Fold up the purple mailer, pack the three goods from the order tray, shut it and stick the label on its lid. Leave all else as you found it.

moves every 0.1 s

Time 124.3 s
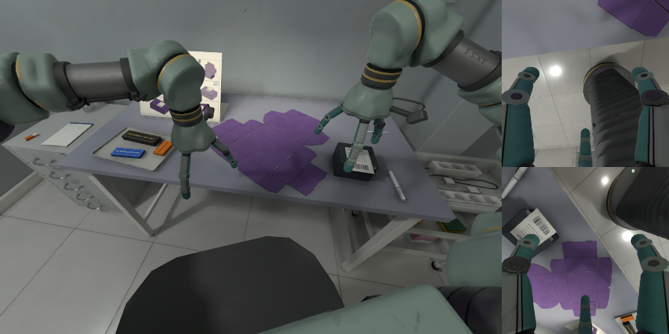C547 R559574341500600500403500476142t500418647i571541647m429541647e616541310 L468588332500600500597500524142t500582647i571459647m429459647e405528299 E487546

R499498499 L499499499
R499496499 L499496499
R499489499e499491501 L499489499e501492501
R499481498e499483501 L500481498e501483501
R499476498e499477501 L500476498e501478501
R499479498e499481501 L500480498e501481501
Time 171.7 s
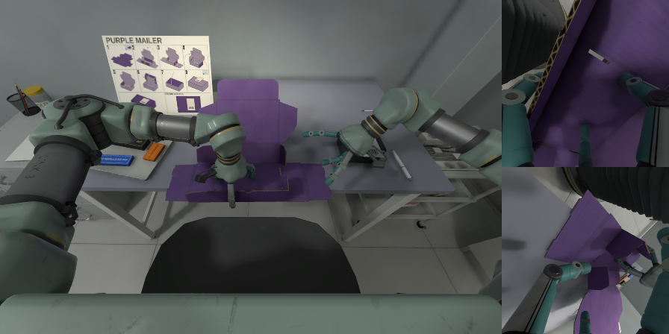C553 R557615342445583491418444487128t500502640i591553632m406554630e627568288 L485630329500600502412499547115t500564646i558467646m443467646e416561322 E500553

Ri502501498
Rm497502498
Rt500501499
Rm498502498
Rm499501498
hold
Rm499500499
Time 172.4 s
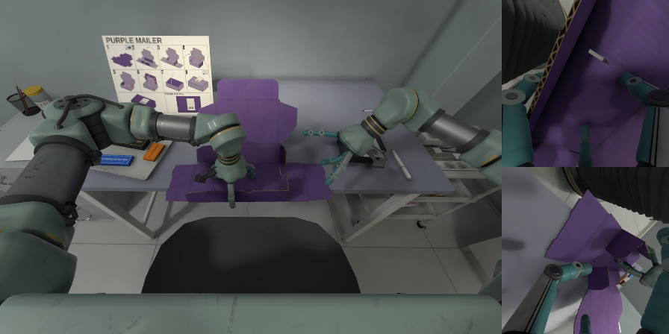C553 R557615342445583491418444487131t500503639i591553632m403556627e627568288 L485630329500600502412499547115t500564646i558467646m443467646e416561322 E500553

Rt500500499
R499500500t500499501i504502497
R495506501494500499500
R488515502487500497500t500500501i504502497
R482522504480500495500i504502497
R480526505478500494500i503502497
R477524504480500494500
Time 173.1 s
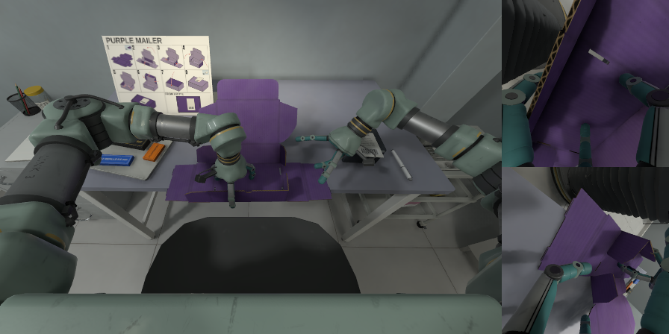C553 R552622342448582476416446497135t500503640i597556627m403556627e619570297 L485630329500600502412499547115t500564646i558467646m443467646e416561322 E500553

R472521502483500495500
R467514500
R464508498497500498500t500500499
R472503496507499498500
R484499493515499497500
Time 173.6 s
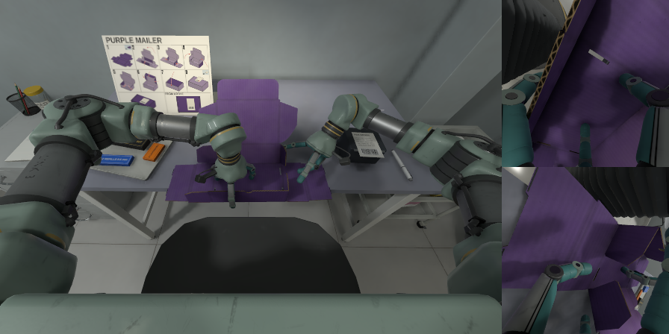C553 R541628342452580464413450505135t500503639i596556628m403556627e608574306 L485630329500600502412499547115t500564646i558467646m443467646e416561322 E500553

R496499491520499496500
R500499489522500496500m500501499
R500502488523500496500m500503499
R498503487523501497500m500504498
R492503486519506498500m499505497
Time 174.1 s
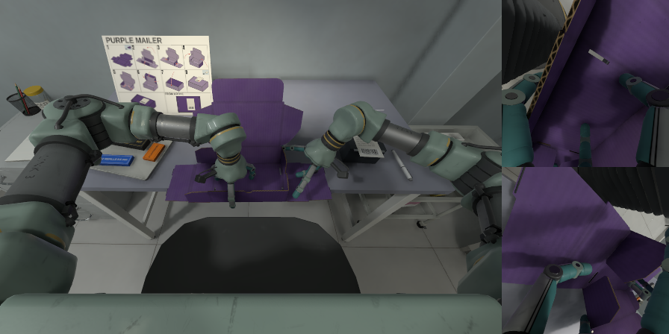C553 R539630339458590492410457489135t500503639i596556628m402556627e617575298 L485630329500600502412499547115t500564646i558467646m443467646e416561322 E500553

R484502486512513500500m500505498
R481500490504514505500m501505498
R483499496498509510500m502504500
R487498501495503514500m504503501
R489498503494500516500m505503502
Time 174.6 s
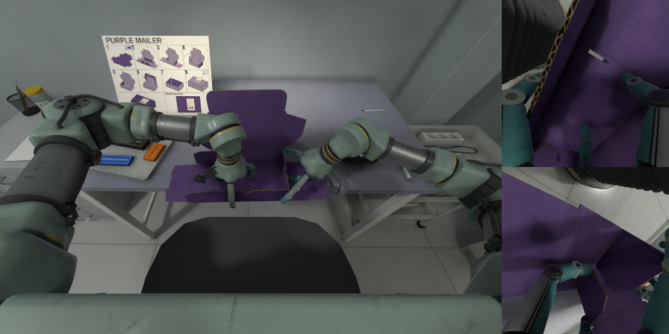C553 R534630336452588506412452500136t500503639i596556628m402557626e620580292 L485630329500600502412499547116t500564646i558467646m442468646e416561322 E500553

R492498503496499513500m503503501
R494498502i502502498m504502502
Ri502504496m503501501
Ri502505496m502500501
Ri499504498m501500500
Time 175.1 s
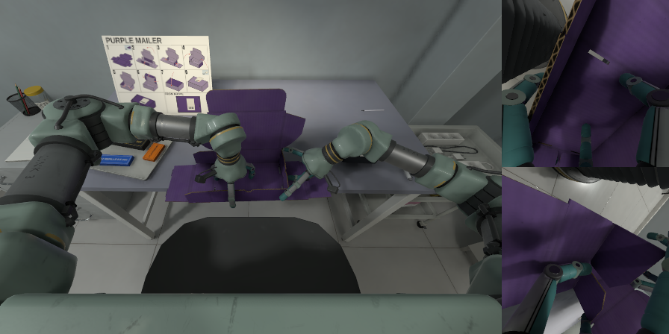C553 R531630336441580502420440503134t500503639i598556626m405555629e620583290 L485630329500600502411499546115t500564646i557467646m442468645e416561322 E500553

Ri500504498m499501499
Rt500497502i499502500m499501499
Rt500489503i490494510m510495509
Ri487491512
Rt500489502m509496508
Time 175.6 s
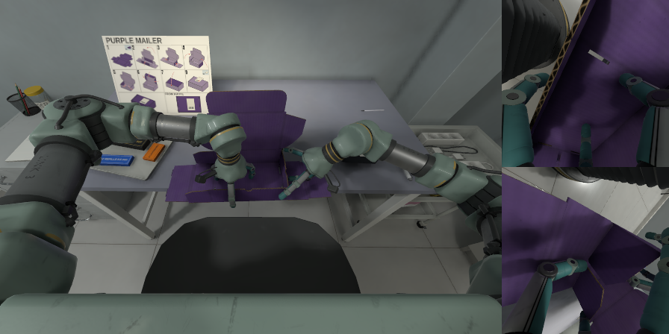C553 R531629336440580502420440502131t500493642i592554631m408551633e620583290 L485630329500600503411499547115t500564646i557467646m442468645e416561322 E500553

Rt500489502i493496506m506500503 Li499501500m502500501
Ri496500503m504502502
Ri498501502
Rt500495500i498500502m504501503
hold
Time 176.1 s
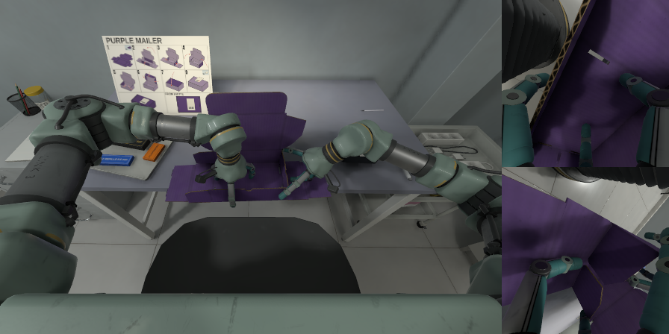C553 R531629336440580502420440502136t500486642i594555631m408551633e620583290 L485630329500600503411499546114t500564646i556468646m442468645e416561322 E500553

hold
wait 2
Rt500499502i501501499m497502498
Rt500500502i502501498m496503496
Rt500501501i502501498m495503495
Rm497503496
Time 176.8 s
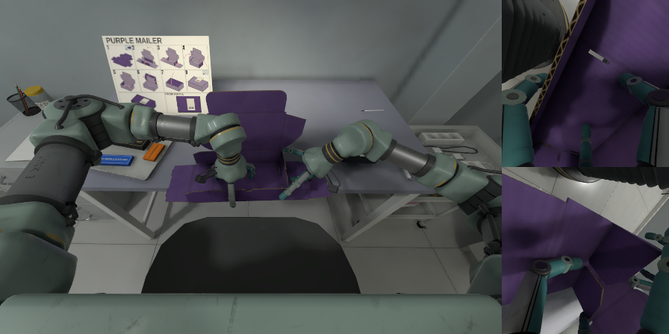C553 R531629336441580502420441502140t500487642i597556628m404552630e620582290 L485630329500600503411499546114t500564646i556468646m442468645e416561322 E500553

Rt500499499i498500502m499503498 Lt500498500
Rt500497498i495499504m502503500
R498501500500500500500
Rt500496502i497498503m506499504
Rt500495504m508498506 Lt500500501
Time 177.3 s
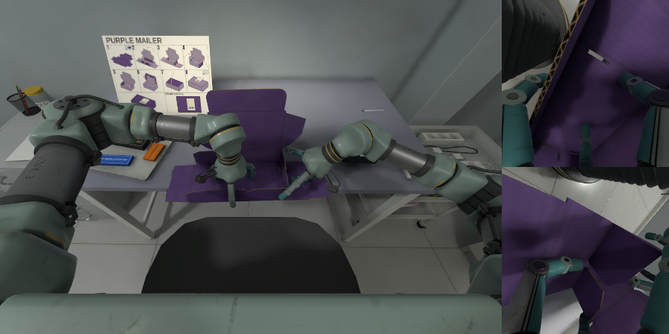C553 R531629336441580502420440503139t500487639i596556629m405552630e620582290 L485630329500600503411499546114t500564646i556468646m442468645e416561322 E500553

Rt500494505m509498507
Rt500494505i498500502m509499507 Lt500498501
Ri497500502m507501505 Lt500500501
Rt500496502i497499502m506502503 Lt500498500i499500500
Lt500500501
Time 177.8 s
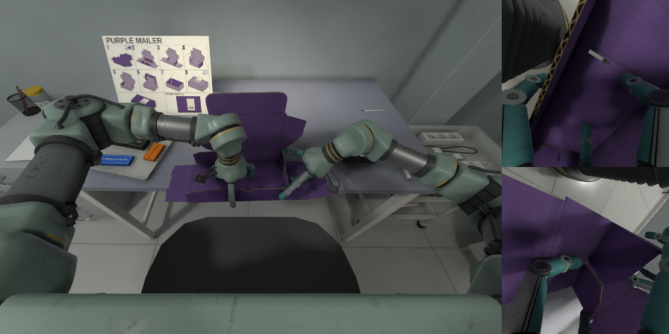C553 R531629337440580503420440503137t500485643i595554629m409551634e620582290 L485630329500600503411499546114t500564646i556468646m442468645e416561322 E500553

L499499500500500500500
Lt500498500
Lt500501500
Lt500499500
hold
L499499499500500500500
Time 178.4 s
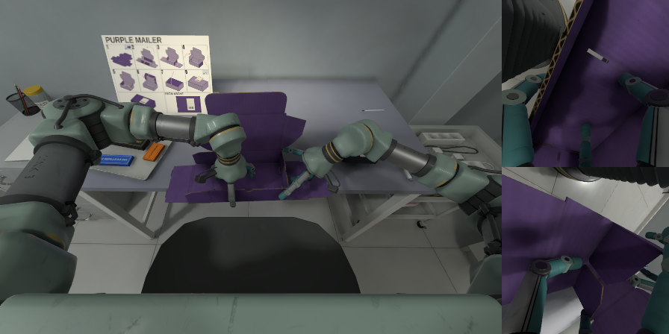C553 R531629336441580503420441503136t500486642i595554629m410552634e620582290 L485630329500600503411499546113t500563647i556468646m443468646e416560321 E500553

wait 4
R499506498
R499510498 L500499499t500503500i502499501m499499501
Rt500498501m496500498 L500498497498501500500t500506500i504498501m497498501
R499510498t500496501m494499496 L500497495497501501500t500507500i505498500m496497500
Rt500494501m493498495 L499493495497501501500
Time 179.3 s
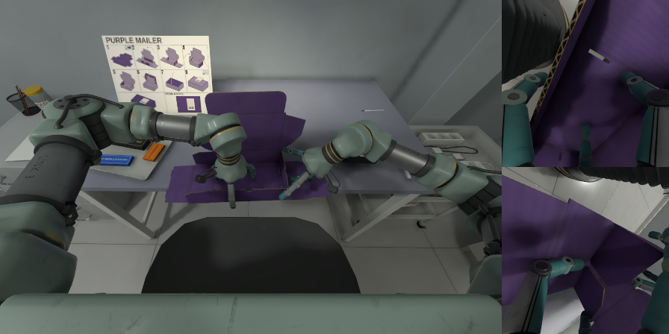C553 R531629337441581503419441502137t500488641i595555629m407553632e620582290 L485630329500600503412499547119t500567647i558466647m441466647e416560322 E500553

R498508498t500490501m495497497 L499489496
Rt500486503m494501494 L499489497499500500500
Rt500484505m496505495
Rt500481508m499509495
hold
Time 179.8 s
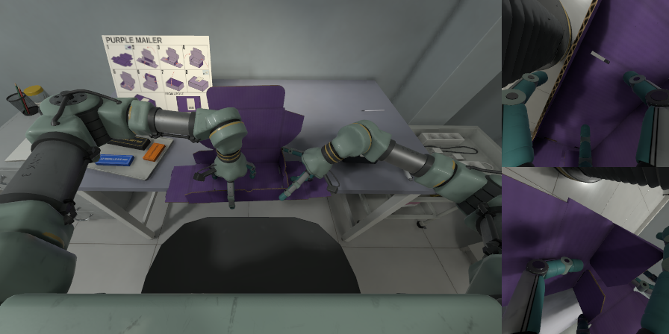C553 R531630336441581503419441502141t500487638i595554629m400552627e620582290 L485627327499600500412499547124t500570647i561465646m439465647e416558322 E500553

hold
Rt500495507m508499507
Rm511499508
Rt500494508 L499500501
Rt500489507m508499506
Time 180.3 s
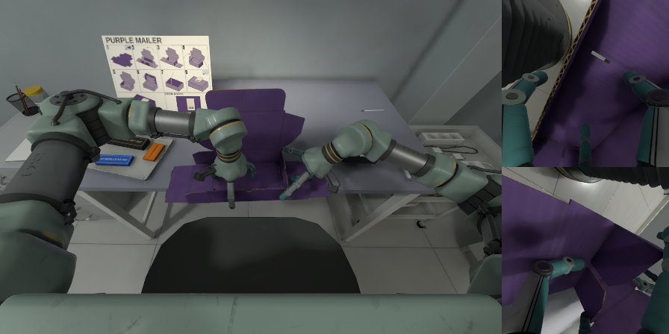C553 R532630337442581503419441502137t500489641i595554629m406554631e620582290 L485627328499600500412499547124t500570647i561465646m439465647e416558322 E500553

Rt500485505m506499504
Rt500488502 L499499500
hold
hold
L483491494500499497500t500495500i496502500m504502500
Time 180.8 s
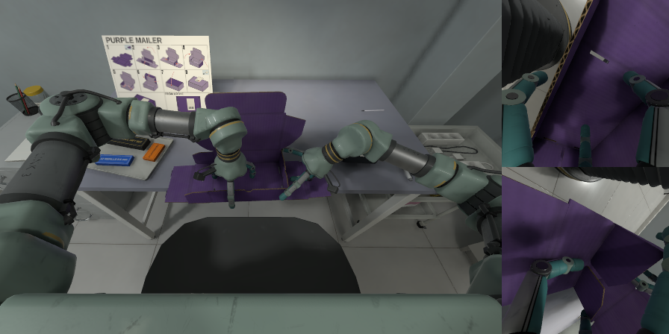C553 R531630337441581503419441502135t500489640i595554629m409553633e620582290 L485627328499600500412499547124t500570647i561465646m439465647e416558322 E500553

L465484489500499493500t500487500i489506500m511506500
L449480485500499490500i489506500
L445483484500499489500i489506500m510506500
L444489485500499489500t500496500i489506500m510506500
Rt500493504 L446495488500500489500t500497500i489506500m511506500
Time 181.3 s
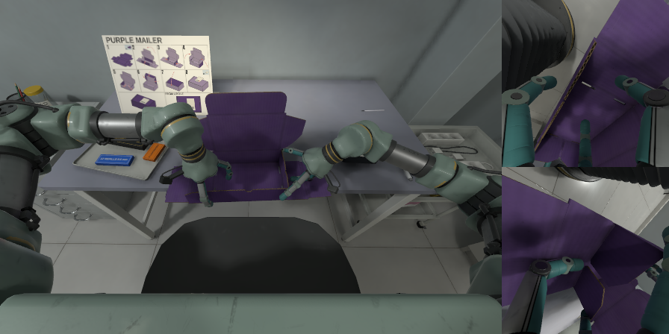C553 R532630337441581503419441502135t500488640i595554629m409552633e621582290 L467621323512599501412510546095t500557647i547473646m452472647e391558309 E500553

Rt500491505 L456498502500500491500t500495500i495503500m509505500
Rt500488505 L470499518500500494500t500493500i496503500m504503500
Rt500485506 L490499532t500491500i498501500m502502500
Rt500483505 L507499535t500503500m501501500
Rt500483505 L524498528t500499499i492504499m508504499
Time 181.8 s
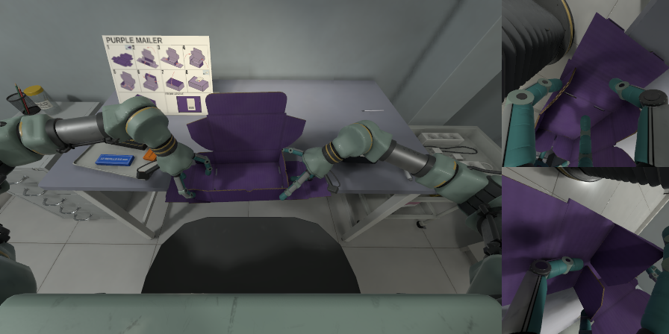C553 R532629337441581503419441502135t500487641i595554629m409552634e621582290 L456620330521598501413518546079t500549647i541477647m460477647e381559300 E500553

L534498519t500495499i486508498m514508498e531499528
L541498509t500487499i480510496m519511496e533499528
L543499502t500490499m514508496
L542499494t500500501i508493502m489494502
L539499489t500504501i516488503m484491503
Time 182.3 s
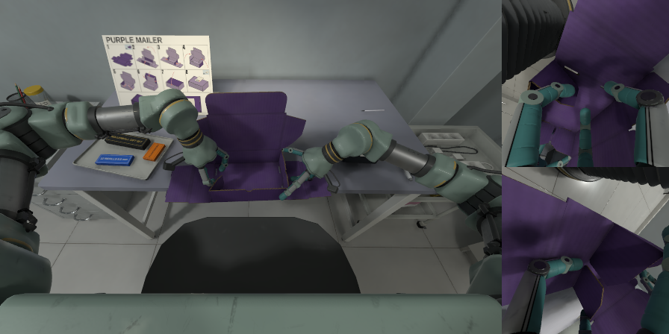C553 R531629337441581503419441502136t500487640i596554629m409552634e621582290 L472620334520598501413518546049t500541646i526488644m476486643e394558311 E500553

L527499489i519485503
Li514488501
R500509498t500496504 Li511490500
L500500497i508491499
Rt500494505 Li506492499
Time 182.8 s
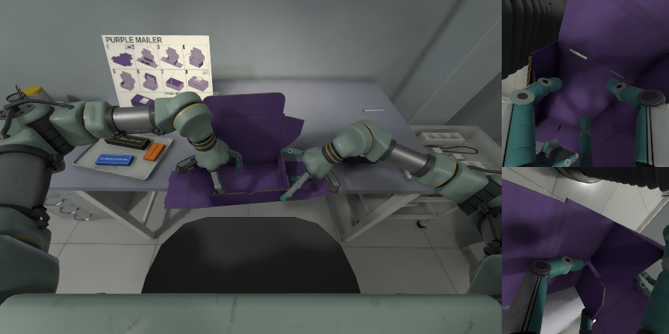C553 R531629336441581502419441500134t500489640i597553628m411553635e621582290 L479620332521598501413518546077t500545647i543476647m461478646e399559314 E500553

Rt500490505 Li504494499
Rt500485505 Li502496499
Rt500484504 L495499498i501497499
L477499498500498500500i500497500
L455500499500496500500i500498500
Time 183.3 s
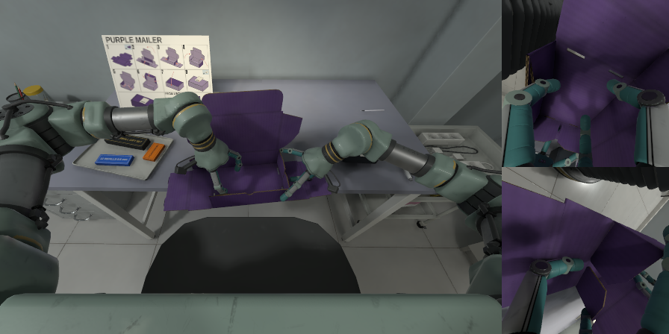C553 R531629336440580502420440500134t500488640i597553629m411552635e620582290 L477620331521598501413518546077t500545647i542473646m461478646e397559313 E500553

L438501501501496498500i500500501
L433502502501499496500i499502500
L433504505502503494500i497504500
R500508498498503499500 L434505507503506491500i497505500
R500508497498505499500 L434507509503508490500
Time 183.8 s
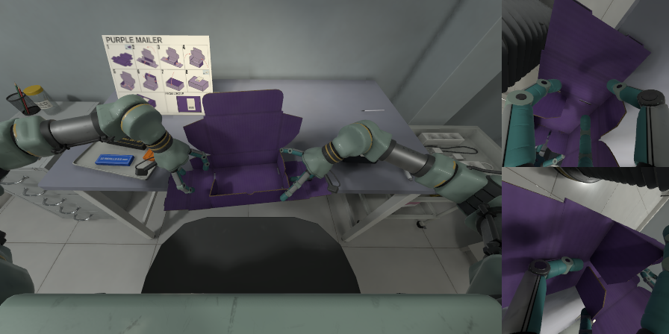C553 R531629336440580502420440501135t500488640i597553629m411552635e621583290 L450621333527596503414523546075t500545647i541475647m461478646e376560294 E500553

R500508496499507499500 L437507512503509490500
R501508495499508499500 L455504527502509493500
R501509495499508499500 L476501545502508496500e509496514
R501509495498506500500 L495498559501508500500e527497539
R502509496498505500500 L503497561501507502500e535496547
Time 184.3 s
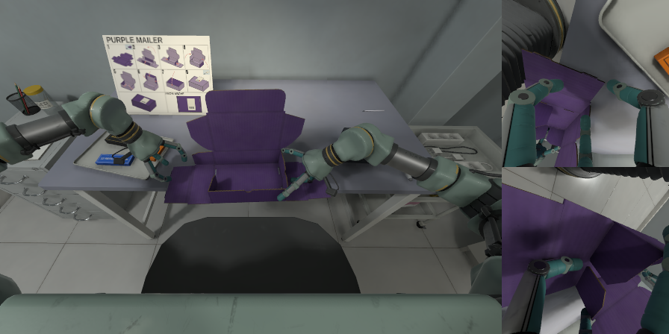C553 R531629336441581507420441507135t500487640i596553629m411552635e622583289 L433623347537593502423530557074t500545647i539477647m461478646e372559288 E500553

L504497543
L503498522
hold
L501498499500500500500
hold
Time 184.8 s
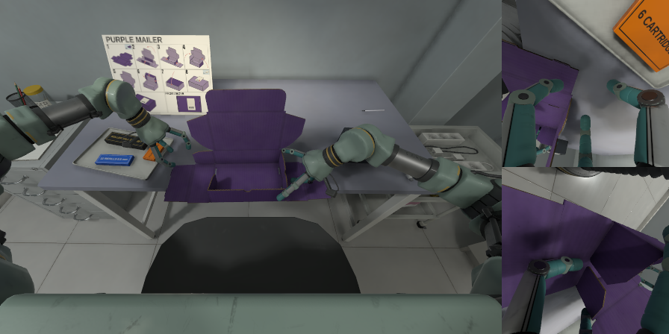C553 R531629335441581508420441508135t500487640i596553629m411552635e622583288 L434622357536593501425528560074t500545647i539477647m461478646e378559296 E500553

hold
R501509497497501498500 L509501499
R501508497496500497500 L518502497
R501508497496499495500 L526503496500499500500
R500508497496499495500 L526503493
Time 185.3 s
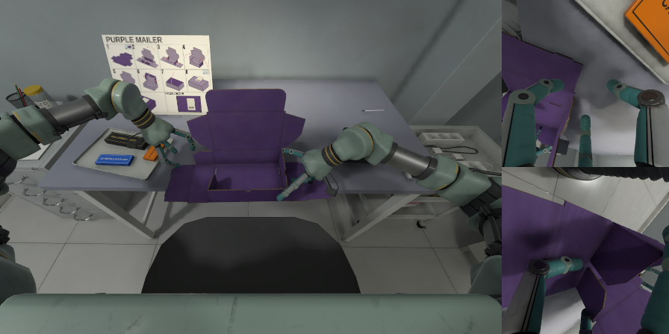C553 R531629335443582506418443508136t500487640i596553629m410553634e621582289 L438623357536593500425529560074t500545647i539477647m461478646e379560298 E500553

Rt500496504 L518502482
Rt500496505m504499503 L511501469501500500500
Rt500495506 L510499462503500499500
R499507498498501499500t500491506 L516499464505500498500
Rt500488505 L527500473507500498500
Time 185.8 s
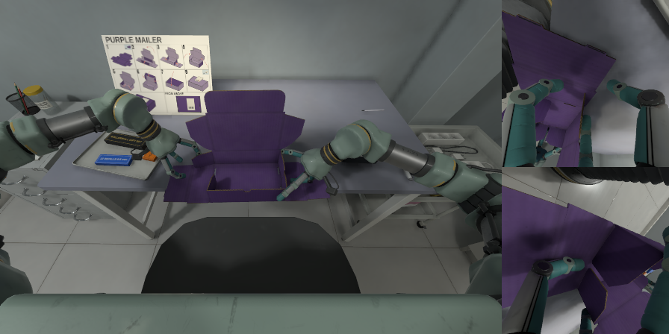C553 R532630335446584504417445509133t500489641i596554629m411553635e620582291 L445624346536593504425527560074t500545647i539477647m461479646e375561293 E500553

Rt500484504m502500501 L536500484508500499500
L541500494508500500500m500497501
L542500501509501500500
Rt500496503 L541501508509501500500m499496501
Rt500495503 L538501513509501500500
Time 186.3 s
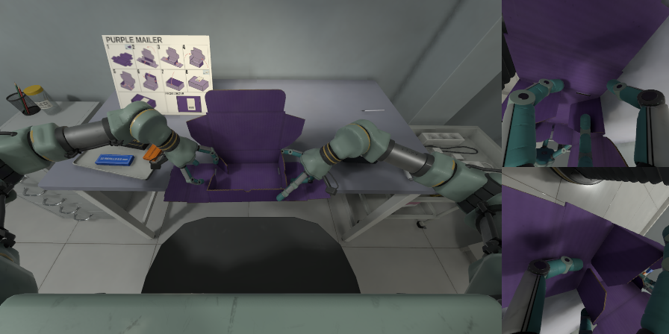C553 R531630335445584504417445509135t500487640i596553629m410552634e620582291 L461624343537592515425520563073t500545647i539477647m463478647e380565298 E500553

Rt500494505 L526500512507500500500m498498500
Rt500490506m504500503 L510499506503500500500
Rt500487506m504499503 L485499496498499500500e491493493
Rt500484506m505498503 L465498488493500500500m498500500e479491481
L451498484491500500500m498501500e472489473
